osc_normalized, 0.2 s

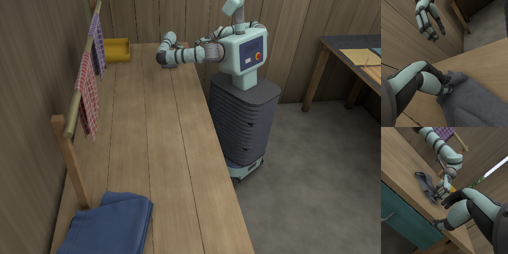R 473 -34 863, 23 36 -91, 50 76 42, 40, tips 13 13 104, 18 66 105, 4 66 105. L 537 99 816, 0 0 -100, -10 99 0, 1, tips 12 -30 106, 18 -44 106, 4 -43 106. Base. Camera -1019 1434 1893, 55 -52 -66, -66 -75 4

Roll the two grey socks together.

[0.000, 0.000, 0.000, 0.000, 0.000, 0.000, -0.01, 0.000, 0.000, 0.000, 0.000, 0.000, 0.000, 0.000, 0.000, 0.000, -0.004, 0.014, 0.040, 0.000, 0.000, 0.000, 1.00, 0.000, 0.000, 0.000, 0.000, 0.000, 0.000, 0.000, 0.000, 0.000, 0.000, 0.000, 0.000]
